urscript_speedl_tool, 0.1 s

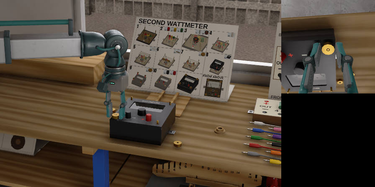R -75 617 1352, 0 100 0, -95 0 33, 29. Base. Camera 702, 0 38 93, 100 -1 0

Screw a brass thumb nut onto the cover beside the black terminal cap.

speedl(in_tool([0.000, 0.000, 0.000, 0.00, 0.00, -1.82]), a=5)
rq_move(152)
set_base([0.000, 0.000, 0.00])
